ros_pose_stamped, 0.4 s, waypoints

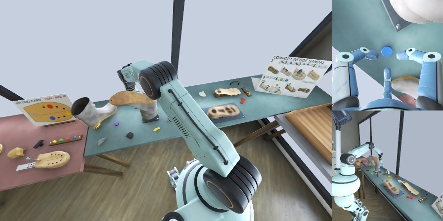R 592 207 51, -4 4 -100, -35 94 5, 45, tips 0 -30 132, 26 15 132, -26 15 132. Base. Camera 38 183 717, 51 -21 -84, -38 -93 0
pose: {position: {x: 0.5920, y: 0.2074, z: 0.0511}, orientation: {x: 0.177, y: -0.984, z: -0.023, w: 0.016}}
gripper: {position: 0.0447}
thumb: {thumb_x: 0.0000, thumb_y: -0.0304, thumb_z: 0.1325}
index: {index_x: 0.0263, index_y: 0.0150, index_z: 0.1323}
middle: {middle_x: -0.0263, middle_y: 0.0150, middle_z: 0.1323}
base: {forward: 0.0000, left: 0.0000, turn_left: 0.000}

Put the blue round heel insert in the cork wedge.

pose: {position: {x: 0.5932, y: 0.2102, z: -0.0016}, orientation: {x: 0.177, y: -0.984, z: -0.003, w: 0.003}}
thumb: {thumb_x: 0.0000, thumb_y: -0.0304, thumb_z: 0.1321}
index: {index_x: 0.0266, index_y: 0.0152, index_z: 0.1324}
middle: {middle_x: -0.0266, middle_y: 0.0152, middle_z: 0.1324}
